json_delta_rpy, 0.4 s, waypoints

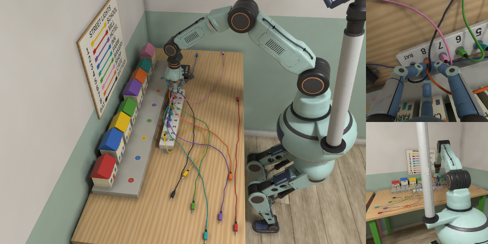R 552 -129 831, 2 0 -100, 76 64 1, 1, tips 0 -9 146, 10 5 146, -4 2 143. Base. Camera 329 1078 1790, 11 -71 -69, -99 -13 -2

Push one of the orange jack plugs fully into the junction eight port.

{"arm": {"position": {"x": -0.4, "y": -0.7, "z": -6.3}, "rotation": {"roll": 0.0, "pitch": 0.5, "yaw": 0.0}, "thumb": {"thumb_x": 0.0, "thumb_y": 3.0, "thumb_z": -2.0}, "index": {"index_x": -6.9, "index_y": -3.1, "index_z": -4.1}, "middle": {"middle_x": 1.0, "middle_y": -1.0, "middle_z": -0.1}}, "base": {"forward": 0.1, "left": 0.0, "turn_left": 0.0}}
